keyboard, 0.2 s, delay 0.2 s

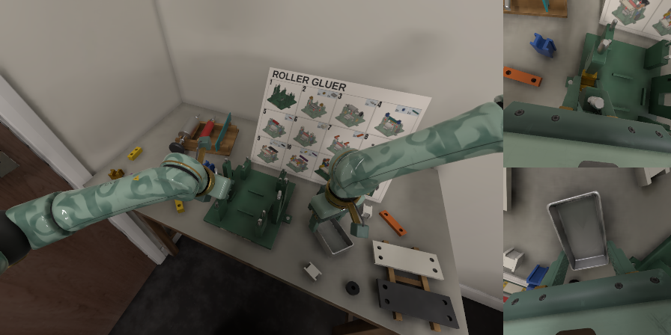R 192 507 255, 0 100 0, -93 0 -37, 63. L -81 465 348, 24 81 54, 91 0 -41, 22. Base. Head 0 49. Camera 535, 0 75 66, 100 0 0

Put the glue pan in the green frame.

R> x10 L> f2 w1 x22
